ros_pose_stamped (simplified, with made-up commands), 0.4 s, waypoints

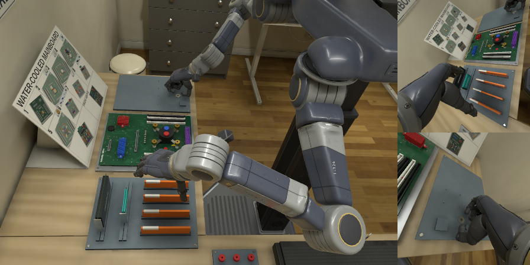R 364 -255 6, 0 0 -100, 94 -34 0, 17, tips 17 24 107, 17 69 108, 6 44 74, -10 40 66, -21 39 60. L 412 309 192, 0 0 -100, -71 70 0, 96, tips 15 12 123, 21 -106 124, 4 -106 125, -13 -107 122, -28 -104 102. Base. Camera 424 746 825, -12 -69 -72, -99 6 10
right_pose: {position: {x: 0.3639, y: -0.2546, z: 0.0055}, orientation: {x: -0.819, y: -0.574, z: 0.002, w: 0.001}}
right_gripper: {position: 0.0171}
right_thumb: {thumb_x: 0.0167, thumb_y: 0.0244, thumb_z: 0.1066}
right_index: {index_x: 0.0171, index_y: 0.0693, index_z: 0.1075}
right_middle: {middle_x: 0.0060, middle_y: 0.0435, middle_z: 0.0743}
right_ring: {ring_x: -0.0097, ring_y: 0.0400, ring_z: 0.0661}
right_little: {little_x: -0.0213, little_y: 0.0391, little_z: 0.0597}
left_pose: {position: {x: 0.4125, y: 0.3089, z: 0.1918}, orientation: {x: 0.385, y: -0.923, z: -0.001, w: 0.000}}
left_gripper: {position: 0.0960}
left_thumb: {thumb_x: 0.0150, thumb_y: 0.0120, thumb_z: 0.1231}
left_index: {index_x: 0.0211, index_y: -0.1056, index_z: 0.1242}
left_middle: {middle_x: 0.0040, middle_y: -0.1062, middle_z: 0.1253}
left_ring: {ring_x: -0.0126, ring_y: -0.1069, ring_z: 0.1215}
left_little: {little_x: -0.0282, little_y: -0.1044, little_z: 0.1022}
base: {forward: 0.0000, left: 0.0000, turn_left: 0.000}

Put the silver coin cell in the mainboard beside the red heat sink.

right_pose: {position: {x: 0.3638, y: -0.2547, z: -0.0054}, orientation: {x: -0.819, y: -0.574, z: 0.003, w: 0.002}}
right_gripper: {position: 0.0173}
right_thumb: {thumb_x: 0.0168, thumb_y: 0.0243, thumb_z: 0.1066}
right_index: {index_x: 0.0175, index_y: 0.0699, index_z: 0.1075}
right_middle: {middle_x: 0.0060, middle_y: 0.0433, middle_z: 0.0748}
right_little: {little_x: -0.0213, little_y: 0.0391, little_z: 0.0602}
left_pose: {position: {x: 0.4126, y: 0.3089, z: 0.1918}, orientation: {x: 0.385, y: -0.923, z: 0.000, w: 0.001}}
base: {forward: 0.0002, left: -0.0001, turn_left: 0.000}
